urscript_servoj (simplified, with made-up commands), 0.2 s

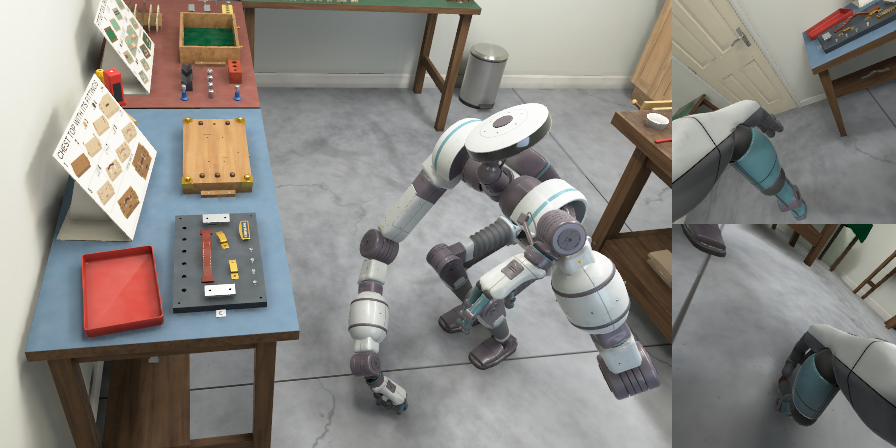R joints 74 12 -70 68 72 -63 -90, 538 120 8, 0 1 -100, -62 78 1, 1, tips 24 40 134, 27 70 136, 9 54 88. L joints 108 68 -10 120 80 -113 35, 646 426 900, 0 0 -100, -100 0 0, 119, tips 21 14 152, 30 -130 154, 6 -130 154. Torso joints 40. Base. Camera 1507 997 1906, -45 -63 -64, -86 51 10
right: servoj([1.2853, 0.2174, -1.2268, 1.1889, 1.2488, -1.0926, -1.5681])
right: rq_move(253)
right: set_thumb([0.024, 0.040, 0.134])
right: set_index([0.027, 0.070, 0.136])
right: set_middle([0.009, 0.054, 0.088])
left: servoj([1.8868, 1.1857, -0.1736, 2.1020, 1.3876, -1.9709, 0.6076])
left: rq_move(0)
left: set_thumb([0.021, 0.014, 0.152])
left: set_index([0.030, -0.130, 0.154])
left: set_middle([0.006, -0.130, 0.154])
set_torso([0.040])
set_base([0.000, 0.000, 0.0000])

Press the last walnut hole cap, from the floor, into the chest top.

right: servoj([1.2867, 0.2244, -1.2261, 1.2089, 1.2454, -1.0990, -1.5544])
right: rq_move(254)
right: set_thumb([0.025, 0.045, 0.132])
right: set_index([0.028, 0.065, 0.134])
right: set_middle([0.009, 0.054, 0.085])
